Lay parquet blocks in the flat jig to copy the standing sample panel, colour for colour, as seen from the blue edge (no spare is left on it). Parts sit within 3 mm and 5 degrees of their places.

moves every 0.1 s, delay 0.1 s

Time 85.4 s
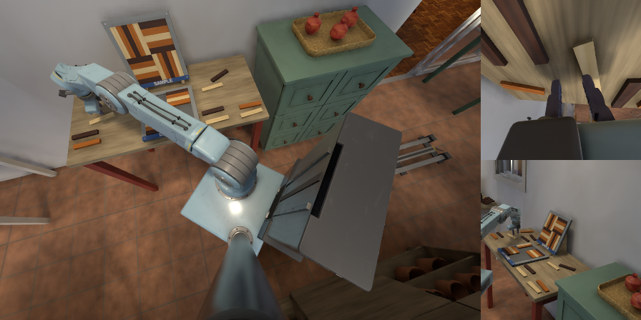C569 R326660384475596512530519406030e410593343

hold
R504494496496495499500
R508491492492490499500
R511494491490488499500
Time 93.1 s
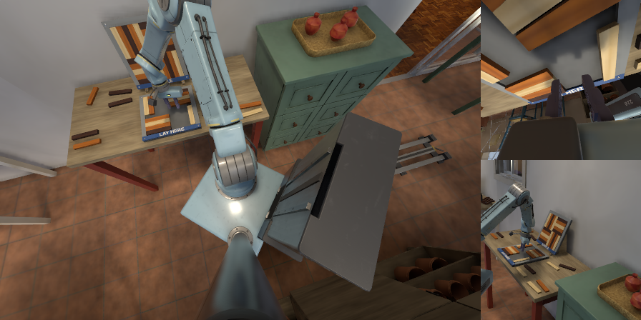C569 R415653378502597477600498501030e470547368

R449495487502517500500
R449496487501517501500
R449497488501517501500
R449498488501518501500
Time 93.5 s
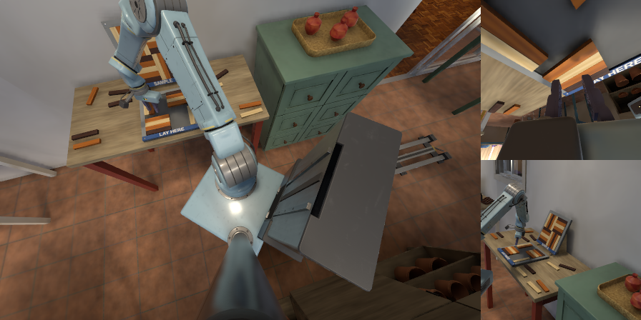C569 R393651373497598480597498475030e456549363

R450500487501517501500
R450500487501517501500
R450500488501517501500
R449501488501517501500e468518486
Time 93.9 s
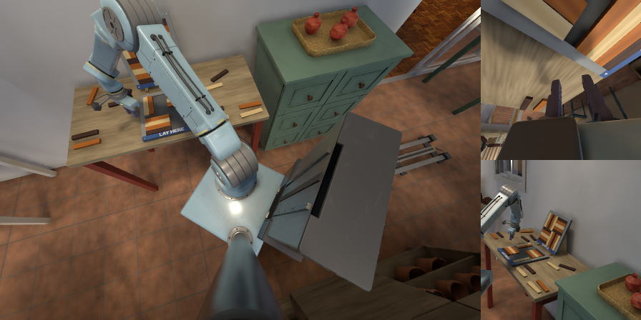C569 R371651367491598483587499451030e441554356

R450502488500517501500
R450503488500517502500
R448503487500518502500
R449504487499517502500
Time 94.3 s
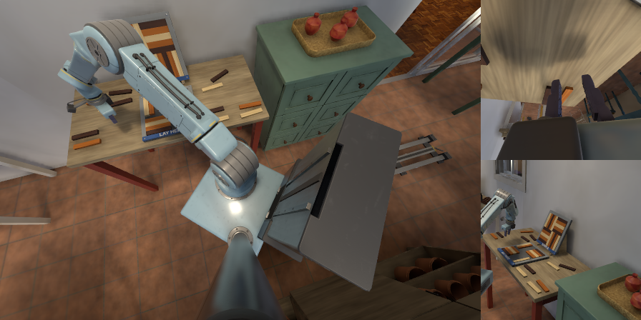C569 R349652362486598486571500430030e427563349

R450506488499517502500
R451508488499517502500
R456509489499516502500
R463510491499515502500
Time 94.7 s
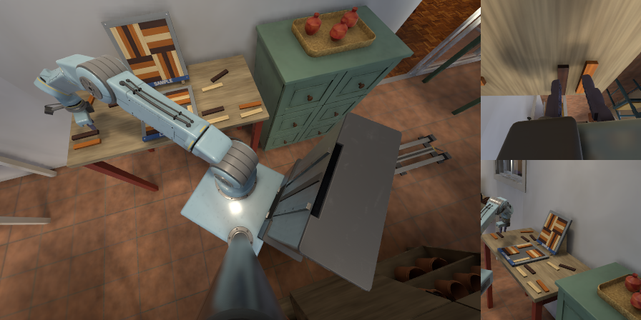C569 R328655356481597488551499414030e413577340

R471513494499514502500
R480518496499512502500
R489515499499508502500
R496507500
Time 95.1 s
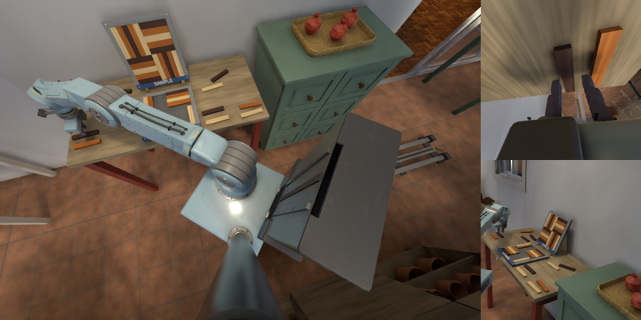C569 R317661353477597490533498406030e405595333

R499501500500501501500
hold
R500500501
R500506501
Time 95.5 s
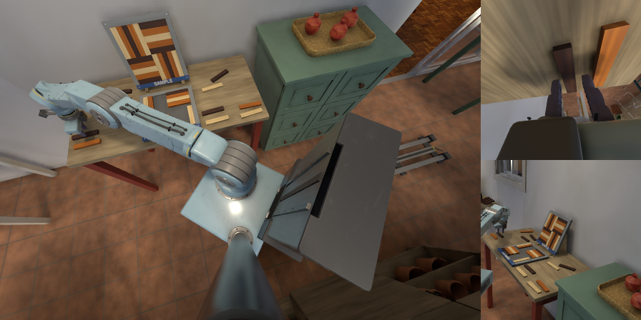C569 R316662353476597490531499405030e404597332

R501513501
R501514500
R500508500
hold
